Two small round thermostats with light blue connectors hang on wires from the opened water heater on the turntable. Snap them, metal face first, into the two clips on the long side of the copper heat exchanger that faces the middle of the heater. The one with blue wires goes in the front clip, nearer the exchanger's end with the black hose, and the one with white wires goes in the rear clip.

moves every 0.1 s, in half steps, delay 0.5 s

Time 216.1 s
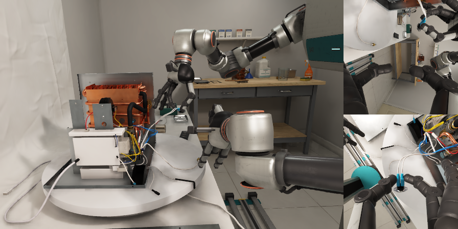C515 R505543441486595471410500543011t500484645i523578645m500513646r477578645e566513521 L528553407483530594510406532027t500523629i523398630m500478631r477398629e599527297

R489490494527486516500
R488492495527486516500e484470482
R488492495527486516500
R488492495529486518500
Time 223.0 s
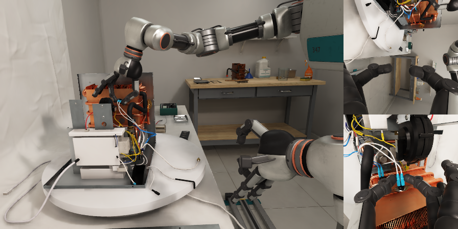C515 R455536444466594503406467496011t500484645i523578645m500512646r477578645e537489501 L537553368459530586502406533027t500523629i523398630m500478631r477398629e635527280

R494532501503500496500t500508497m500490497
R496532500
R498530501504502500500
R501526502
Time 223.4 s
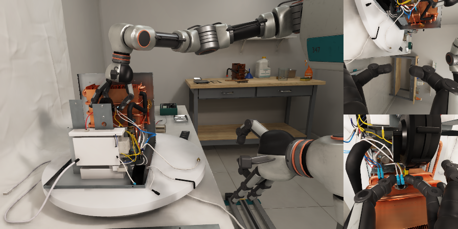C515 R451542445483599500402483492011t500484645i523578645m500512646r477578645e535487490 L537553368459530586502406533027t500523629i523398630m500478631r477398629e635527280

R503524501505500502500m500488495
R504522503
hold
R499502503501500502500
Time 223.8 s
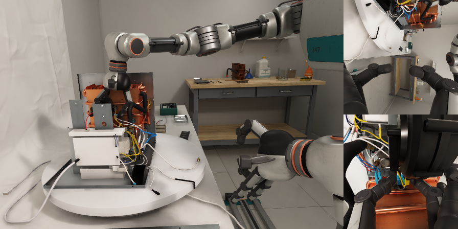C515 R450549446486599501401486492011t500484645i523578645m500513647r477578645e535488484 L537553368459530586502406533027t500523629i523398630m500478631r477398629e635527280

hold
R500500500
hold
R503502501504502498500
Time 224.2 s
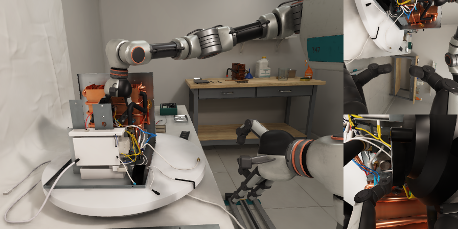C515 R451554446486599504401486492011t500485644i523578645m500513647r477578645e536491482 L537553368459530586502406533027t500523629i523398630m500478631r477398629e635527280

R505504502506502499500
R506504504507502501500
R507504505506502499500
R506504504506502499500
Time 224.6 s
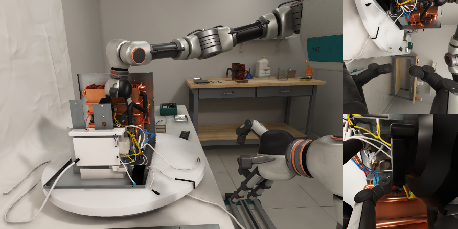C515 R451554446485599504401485492011t500485644i523578645m500513647r477578645e536491482 L537553368459530586502406533027t500523629i523398630m500478631r477398629e635527280

R506502504506502499500
hold
hold
hold
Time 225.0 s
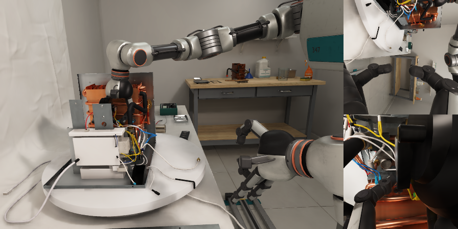C515 R452555447485599509401486493011t500485644i523578645m500513647r477578645e536491482 L537553368459530586502406533027t500523629i523398630m500478631r477398629e635527280

Le494490492
Le485470478
Le479458470
Le477456471
L500500500e477460476
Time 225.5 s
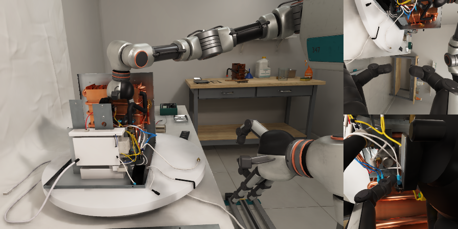C515 R453555447486598512401487493011t500485644i523578645m500513647r477578645e536492482 L537553368459530586502406533027t500523629i523398630m500478631r477398629e635527280

Le479462479
Le481466483
L496490529497492504500
L490476567493482508500
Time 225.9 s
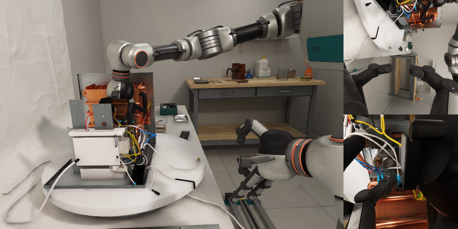C515 R453555447486598512401487493011t500485644i523578645m500513647r477578645e536492482 L537553369459530586502406533027t500523629i523398630m500478631r477398629e632522277

L486468589492476511500
L480466596492474511500e419500521
L476470596492474511500e400502533
L474476593490474512500e398516552
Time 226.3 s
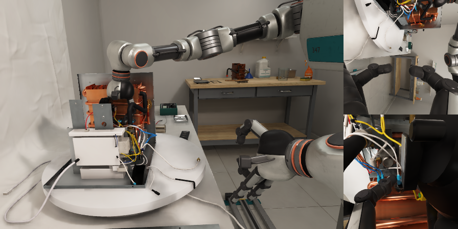C515 R453555447486598512401487493011t500485644i523578645m500513647r477578645e536492482 L537553369459529586502406533027t500523629i523398630m500478631r477398629e627513272

L471484592490474512500
L470492594489474510500
L466496594491472509500
L461500593492472511500
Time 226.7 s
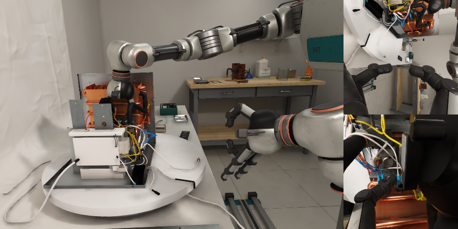C515 R453555447486598512401487493011t500485644i523578645m500513647r477578645e536492482 L534547386444530577503408538027t500523629i523398630m500478631r477398629e616515275

L459502589492474511500
L456502584492476511500
L453504581491476509500
L449504578493476508500
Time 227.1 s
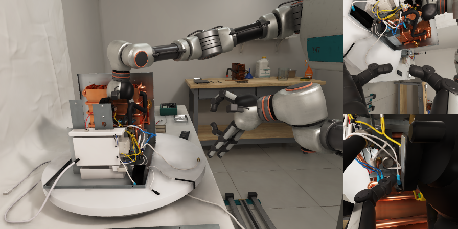C515 R453555447486598512401487493011t500485644i523578645m500513647r477578645e536492482 L527543406428530562502411545027t500523629i523398630m500478631r477398629e595521290

L446504573494476510500
L446506568493478508500
L447510561495482507500
L447516550495484504500
